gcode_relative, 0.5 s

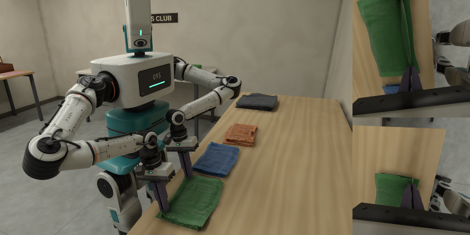R 311 -209 832, 20 3 -98, -97 -13 -20, 4. L 283 5 832, 20 3 -98, -97 -14 -20, 5. Base. Camera 740 -756 1436, -52 77 -36, 84 55 -3

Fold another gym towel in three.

T1 G91 G1 X-1.1 Y0.0 Z0.3 A0.0 B0.0 C0.0 S24.2
T2 G91 G1 X-0.7 Y-0.4 Z-0.4 A0.0 B0.0 C0.0 S23.8
